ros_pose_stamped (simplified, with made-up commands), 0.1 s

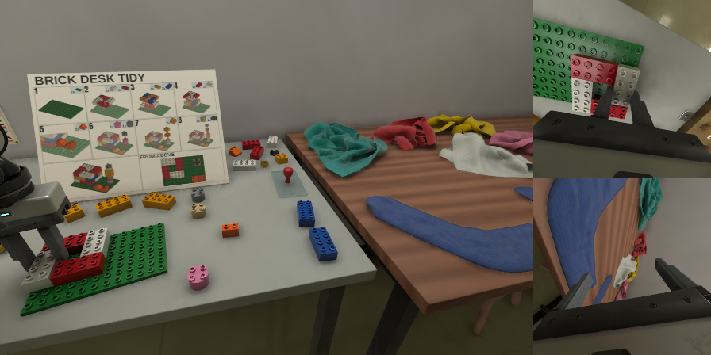R 416 -441 134, 91 0 -42, 38 44 81, 110. L 403 356 29, 0 0 -100, -38 93 0, 30. Base. Head 0 30. Camera 130 0 336, 87 0 -50, 0 -100 0
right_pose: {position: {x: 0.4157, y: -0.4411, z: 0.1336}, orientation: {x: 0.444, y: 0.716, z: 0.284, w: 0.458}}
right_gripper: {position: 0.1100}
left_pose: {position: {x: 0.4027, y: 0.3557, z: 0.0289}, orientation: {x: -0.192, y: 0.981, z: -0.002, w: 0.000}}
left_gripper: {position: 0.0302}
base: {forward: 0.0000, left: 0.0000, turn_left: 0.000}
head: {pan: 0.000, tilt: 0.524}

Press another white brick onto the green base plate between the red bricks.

right_pose: {position: {x: 0.4159, y: -0.4409, z: 0.1333}, orientation: {x: 0.444, y: 0.716, z: 0.284, w: 0.458}}
left_pose: {position: {x: 0.4026, y: 0.3556, z: 0.0189}, orientation: {x: -0.192, y: 0.981, z: 0.001, w: 0.005}}
left_gripper: {position: 0.0012}
base: {forward: -0.0002, left: 0.0000, turn_left: 0.000}
head: {pan: -0.002, tilt: 0.523}
